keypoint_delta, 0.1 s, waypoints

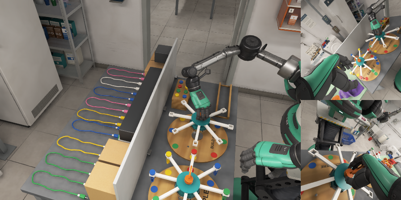R 242 857 809, 1 100 -2, 53 -2 -85, 24, tips 15 28 124, 21 67 125, 3 67 125, -13 62 122, -28 64 109. L 304 606 362, 0 100 0, 79 0 -61, 46, tips 15 -16 125, 21 -77 126, 4 -77 125, -12 -78 122, -28 -80 109. Base. Camera 1023, 0 68 73, 100 1 0

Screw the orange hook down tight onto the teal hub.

R501503501519499489476499504t503532488i499482495m501490497r500500500l500501500 L499500500504500496497501502t500500500i500500500m500501500r500500500l500499500 B500500500
